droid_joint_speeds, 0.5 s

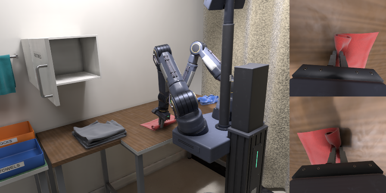R joints -22 53 -9 115 -74 16 -4, 435 -84 24, 22 1 -97, -97 -2 -22, 12. L joints -30 55 -15 115 -65 13 -4, 428 74 23, 22 0 -97, 97 3 22, 10. Torso joints 537. Base. Camera -707 957 665, 80 -53 -28, -57 -82 -6

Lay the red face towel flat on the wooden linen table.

[0.55, 0.06, 0.66, -0.42, 0.91, 0.88, -1.10, 0.93, 0.71, 0.00, 0.79, -0.40, 0.71, 0.93, -0.99, 0.93, -0.001, 0.000, 0.000, 0.000]
